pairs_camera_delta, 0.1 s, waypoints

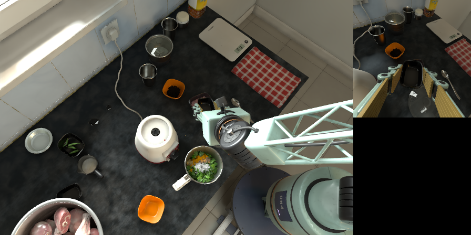R 112 -34 883, -14 -29 95, 99 -12 10, 58. Base. Camera 966, 4 -36 -93

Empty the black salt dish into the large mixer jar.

position x=+11 y=-97 z=+69 rotation rx=+5.2 ry=-1.7 rz=-2.4 grip=-5 | base forward=+0 left=+0 turn_left=+0.0
